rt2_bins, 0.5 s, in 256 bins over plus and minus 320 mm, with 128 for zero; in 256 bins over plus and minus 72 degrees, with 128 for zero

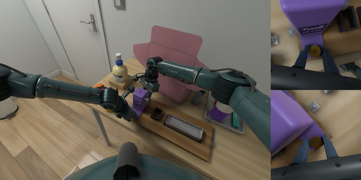R 557 -84 41, -10 16 -98, 89 46 -1, 34. L 443 -9 42, 26 -40 -88, -84 -54 0, 34. Base. Head -3 44. Camera 111 -5 535, 71 -3 -70, -5 -100 0

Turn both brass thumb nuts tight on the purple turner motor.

0 128 128 128 129 129 209 175 128 127 128 128 127 206 176 128 128 128 128 128
